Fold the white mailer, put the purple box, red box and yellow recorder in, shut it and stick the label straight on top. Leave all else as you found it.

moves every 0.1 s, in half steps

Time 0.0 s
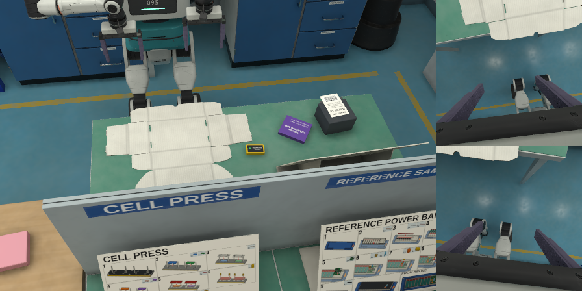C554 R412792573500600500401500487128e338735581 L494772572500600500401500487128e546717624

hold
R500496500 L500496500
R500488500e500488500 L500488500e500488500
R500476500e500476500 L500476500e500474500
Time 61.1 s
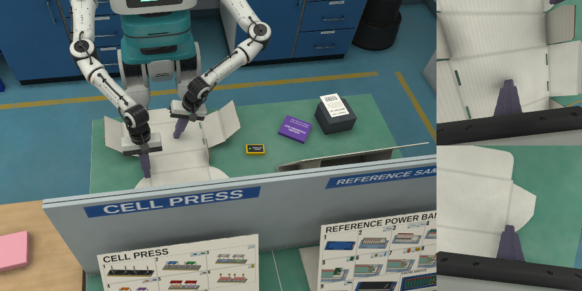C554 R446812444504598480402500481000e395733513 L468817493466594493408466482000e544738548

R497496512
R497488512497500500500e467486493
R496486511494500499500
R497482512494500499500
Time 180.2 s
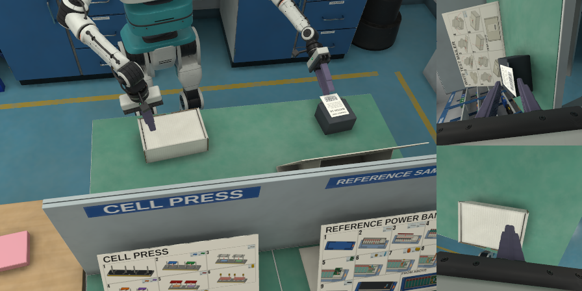C554 R451781473514599504404514475000e391701525 L622797534525535410491594534040e565760658

L503504488
hold
hold
L498500501500500500460
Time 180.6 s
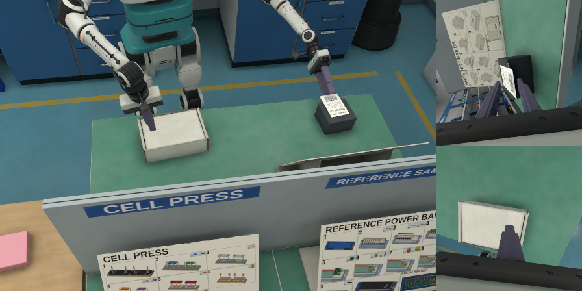C554 R451781473514599504404514475000e391701525 L622797533525534409491594533040e564762656

hold
hold
hold
L502496499500500500500
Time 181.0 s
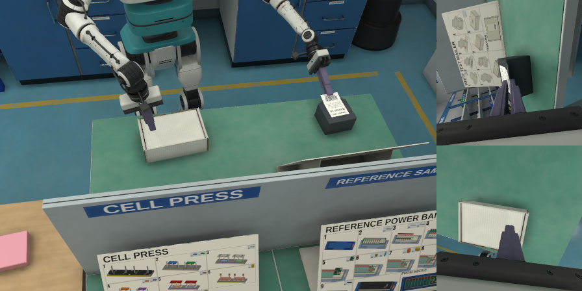C554 R451781474514599504404514475000e391701525 L622797533525534409491594533001e564761656

hold
hold
hold
L502500496
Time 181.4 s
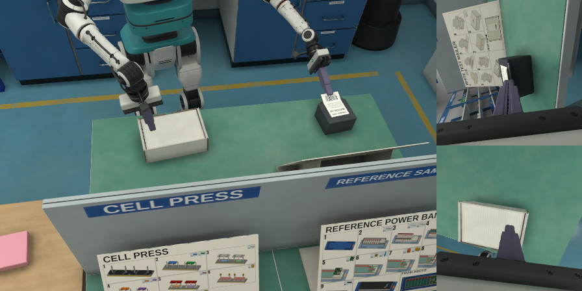C554 R451781474514599504404514475000e391701525 L622797533525534409491594533000e564761656

L502496496
L502492496
L502490496
L502492496
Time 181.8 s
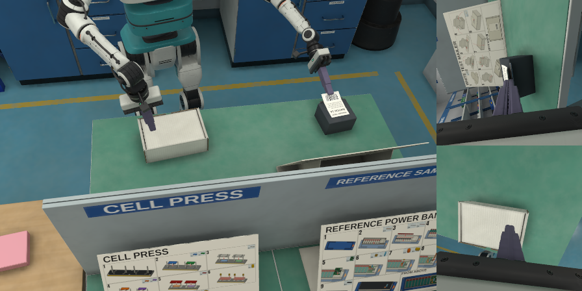C554 R451781473514599504404514475000e391701525 L622796533525534409491594533000e565760656

L500492497
L502494499
hold
hold
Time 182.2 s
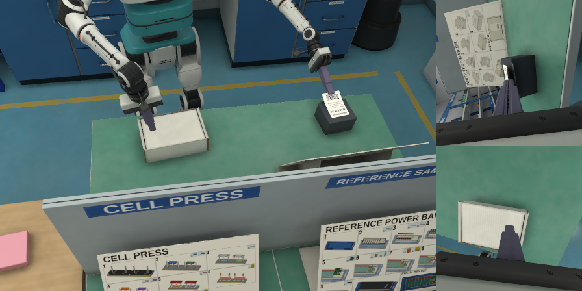C554 R451781473514599504404514475000e391701525 L622795532525534409491594533000e566759656

hold
hold
L500482500
L500464503
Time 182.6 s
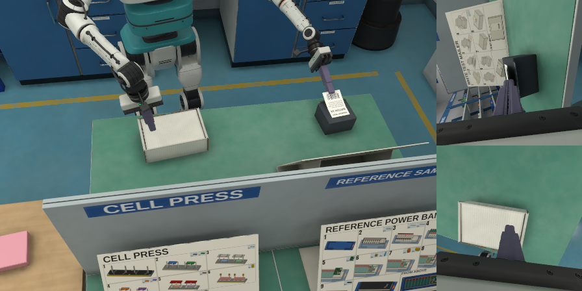C554 R451781473514599504404514475000e391701525 L622792532525534409491594533000e566758657

L497452505
L495450507e525442521
L490446503e526432520
L480450501e524430517
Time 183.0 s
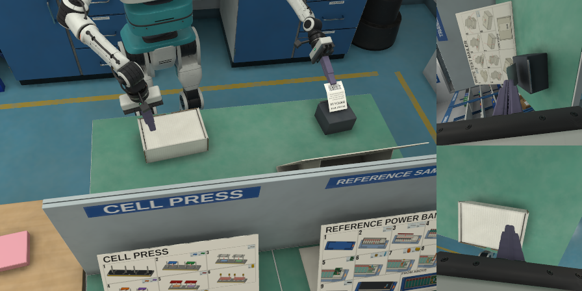C554 R451781473514599504404514475000e391701525 L621781533525534410491594533000e572746661

L466468496503502500500e517442512
L453486489e505480506
L448496486503502500500e491524505
L442500485e481552505
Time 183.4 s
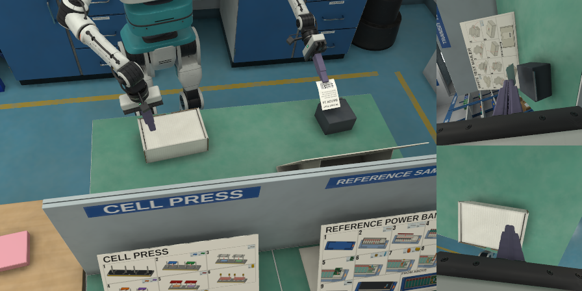C554 R451781473514599504404514475000e391701525 L611778531524536410492593535000e573741663

L418504481503500500500e469578499
L393510475506500498500e456596489
R500500500 L383514473506500498500e451596478
L381514470504502499500e451586468
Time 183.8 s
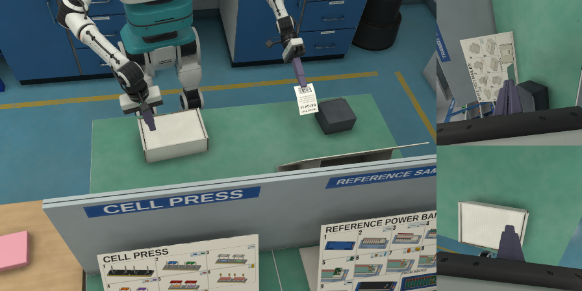C554 R451781474514599504404514475000e391701525 L588780526524540411492592539000e564760661

L379514471504502499500e449578462
L379514471e445570457
L378516469e438568455
L378516469e431564453
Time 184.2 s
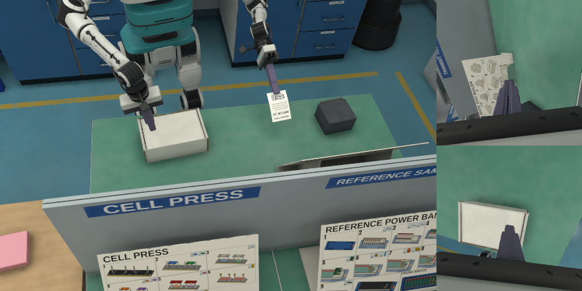C554 R451781474514599504404514475000e391701525 L561783519524541412493591540000e552776652

L378510469e426558452
L378508469498500501500e420552451
L378502469496500501500e414546451
L378496469496500501500e412540450
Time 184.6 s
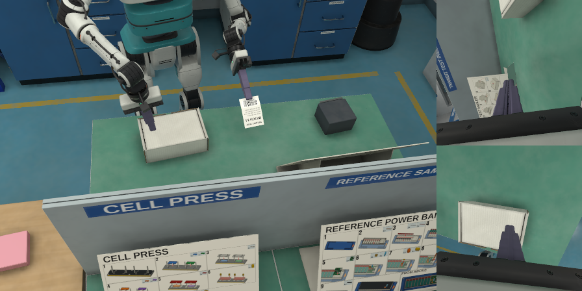C554 R451781474514599504404514475000e391701525 L535785513524539411492592539000e534788641

L380490468e410530449
L380486468497500500500e410522449
L380486468497500500500
L380482468496500501500
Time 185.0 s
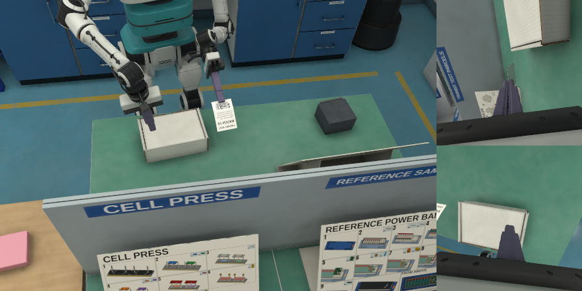C554 R451781474514599504404514475000e391701525 L512782507524538411492593537000e514793630

L380480468
L378480469498500501500e441488442
L380478468498500501500e462480433
L383482469497500500500e470474427
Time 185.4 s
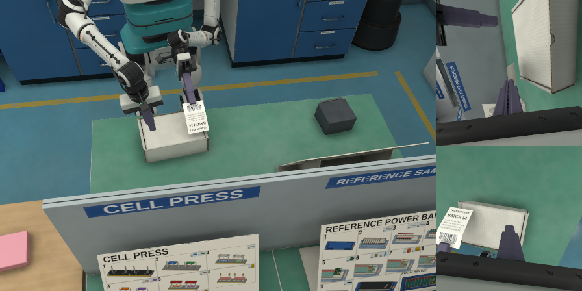C554 R451781473514599504404514475000e391701525 L482777499525536410491593535000e500791617

L383486469e474466423
L389492471498500501500e466464432
L414504479e471472454
L444514488e489482470
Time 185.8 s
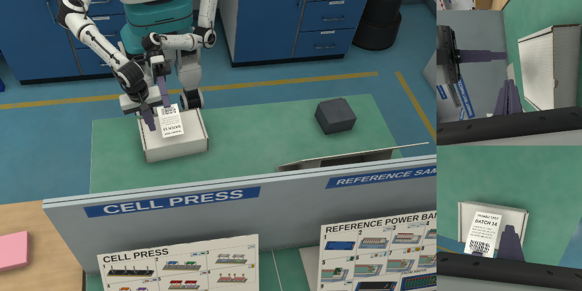C554 R451781473514599504404514475000e391701525 L461776493526534410491594533000e493784603

L475512494e500490484
hold
hold
L500500500500502500500
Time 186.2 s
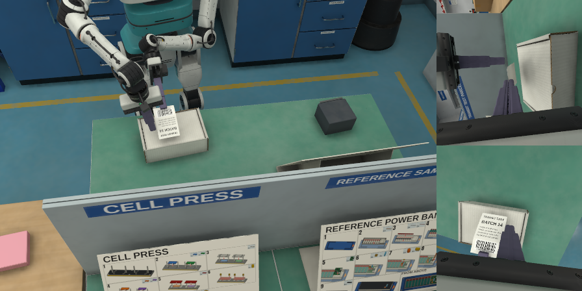C554 R451781474514599504404514475000e391701525 L459777493525535410491594533000e493783601

L500502500
L499516506500502500500
L498530510
L498534507
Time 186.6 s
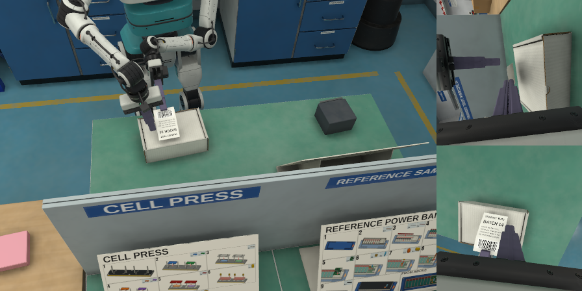C554 R451781474514599504404514475000e391701525 L459781494524534409491594533000e494784603

L498532504
L499528506
R503502500 L499524508
R522514502 L498524510
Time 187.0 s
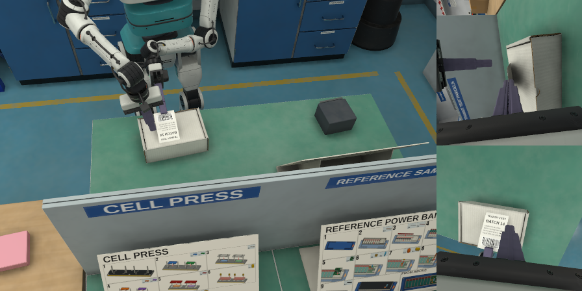C554 R451781474514599504404514475000e391701525 L459787495524534409491594533000e495785605

R542530505 L496526508e514502502
R552548507 L498528507e522500495
R550558508 L499526506e517500496
R537556508 L499520506e510500502
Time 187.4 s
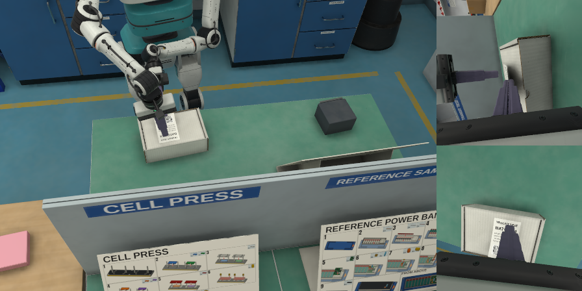C554 R462792475514599504404514475000e400708525 L458793497524534409491594533000e498786605

R522546505 L498514504
R510532502
R503522500
R500510500
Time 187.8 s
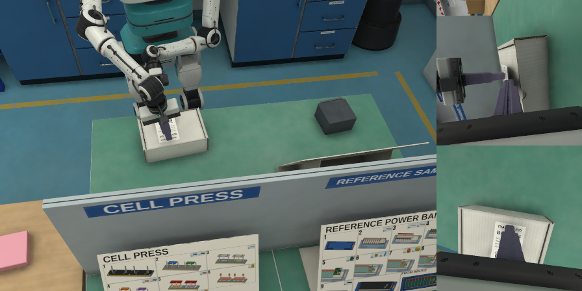C554 R464797476514599504404514475000e403712525 L458794497524534409491594533000e498786605

hold
hold
L498496501500502500512
R500508500500498500500 L498492501
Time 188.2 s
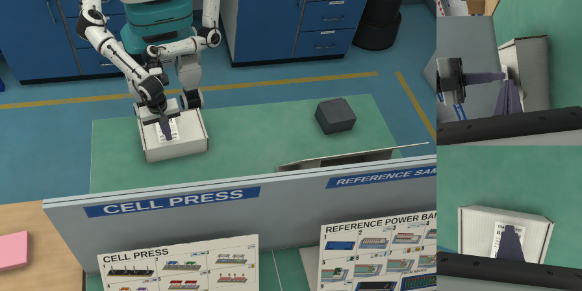C554 R464797476514599503404514475000e403712525 L458794497524534409492594533000e499786606

L498492504
L496494508
L497496518
R500506500 L494496528
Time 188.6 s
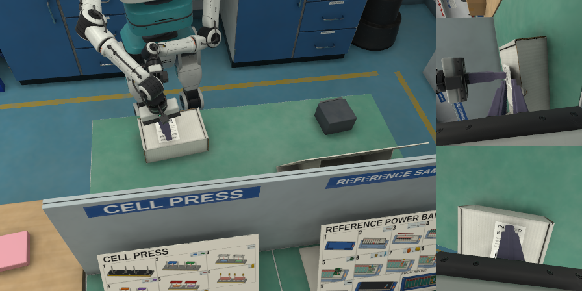C554 R464797476514599503404514474000e403712525 L457792500523534409492594533012e499786607

R500496503 L490494542
R498484507 L487488551
R494484525 L485476558
R488492540 L488470558500498500500
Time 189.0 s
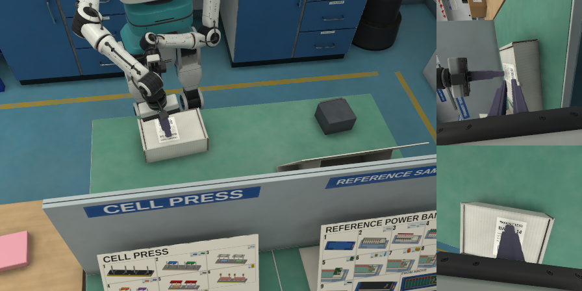C554 R463795480514599503404514474000e400709524 L454789512523534409492594533012e498789612

R491512533e474480500 L513472546
R494524515 L538476531
R499520506 L545484521
R500508503 L534488517
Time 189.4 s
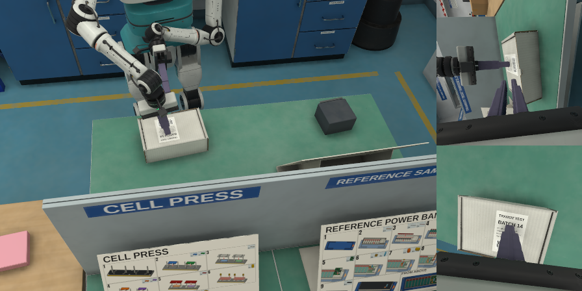C554 R462798483514599503404514474000e396707524 L461784519524534409491594533012e503791616

R500496503 L517494509
R499486508
R494484525 L502498499
R488494540
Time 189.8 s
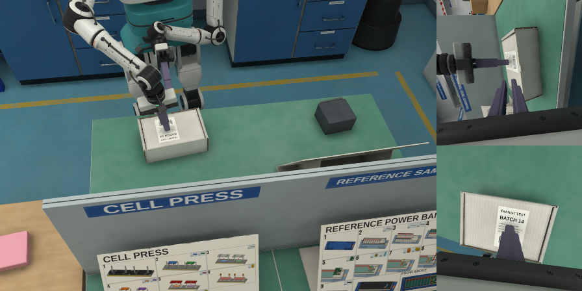C554 R461795487514599503404514474000e394705524 L463783519524534409491594533012e504791617

R491512533
R495524517
R498520504
R498506501
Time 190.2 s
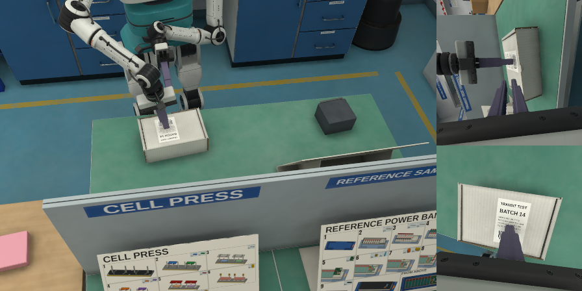C554 R460798490514599503405514474000e391704524 L462783520524534409491594533012e504791617

R500496503
R496486508
R493484526e485476504
R490492542
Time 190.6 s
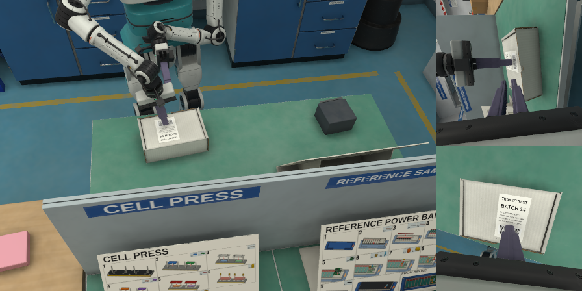C554 R459796494514599503405514474000e389702525 L462783519524534409491594533012e504791617

R492512532
R496526514 L500502500
R499520506
R501506502
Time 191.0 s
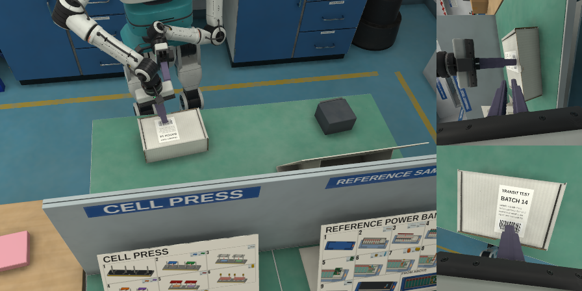C554 R458798497514599503404514474000e387701525 L462783520524534409491594533012e504791617

R500490500
R500470500
R502448496
R501442494e498472507
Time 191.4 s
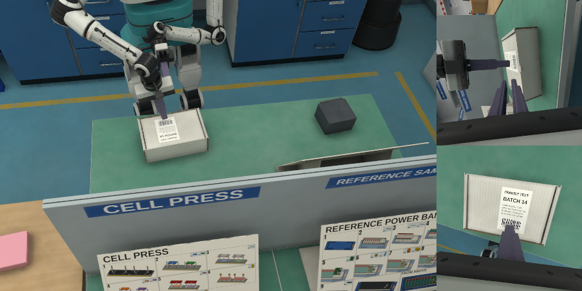C554 R458791496514599503404514474000e386699526 L462783519524534409491594533012e504791617

R501462494
hold
R500500500
hold
R497496500500500500540 L500496500500500500540
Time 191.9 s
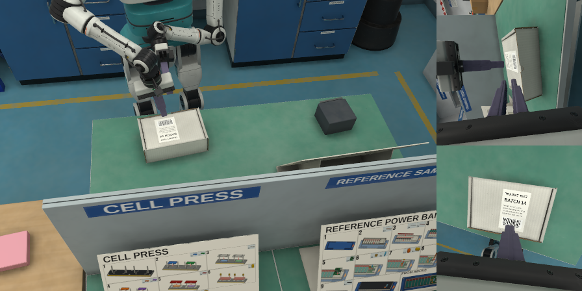C554 R458787496514599504404514474000e386696526 L462783519524534409491594533012e504791617

R478480498498500504540 L499482506500500500540e501496489
R453460492498500510540 L497464512500500500540e504492476
R426438488497500512540 L494456515500500500540e497492477
R413426488497500515540 L496456514500500500540
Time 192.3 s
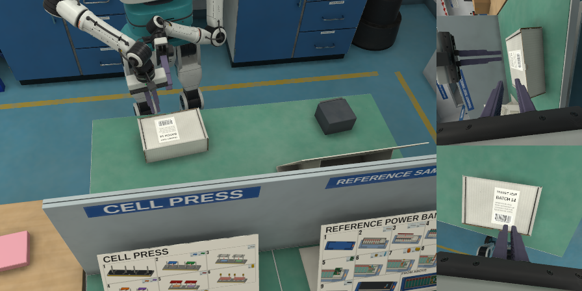C554 R449779494508600502404509474018e380691528 L462777521524534409491594533040e504790613

R422434489497500515540e453480515 L496458514500500500540
R443452492499500511540 L497462512500500500532
R469476494499500506531 L498476507
R490492498500500503500
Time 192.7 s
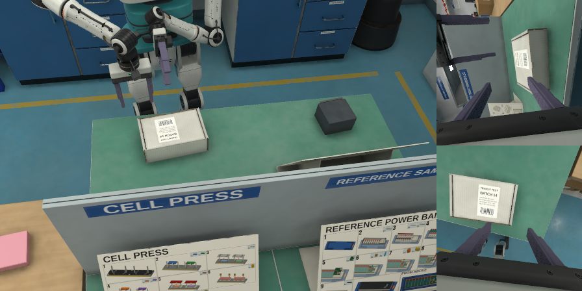C554 R436768492501600500403501474089e373687531 L461769524523534409491594533090e501789611

hold
hold
R500500500
hold
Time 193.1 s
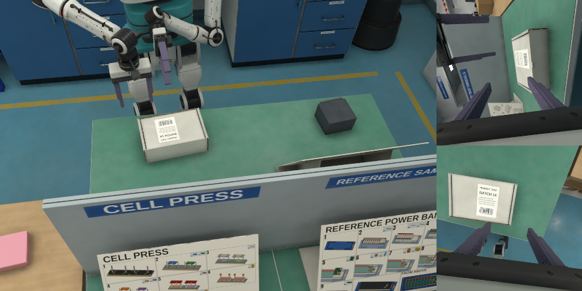C554 R436768492500600500403500474089e373687531 L461769524524534409491594533090e501789611

hold
hold
hold
hold
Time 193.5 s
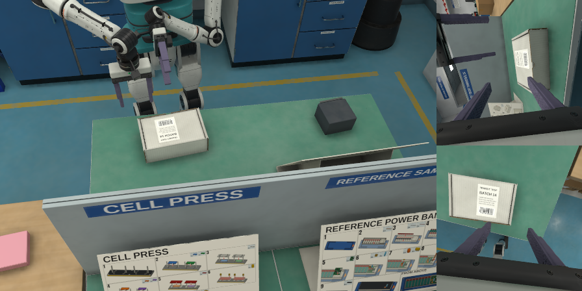C554 R436768492500600500403500474089e373687531 L461769524524534409491594533090e501789611

hold
hold
hold
hold
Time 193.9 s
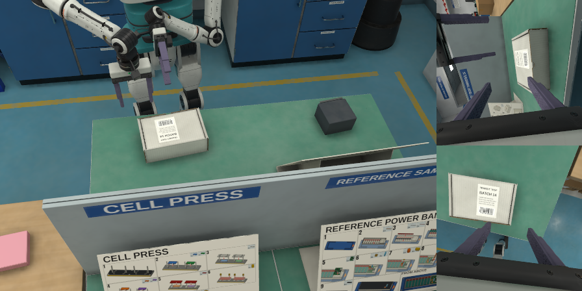C554 R436768492500600500403500474089e373687531 L461769524524534409491594533090e501789611

done
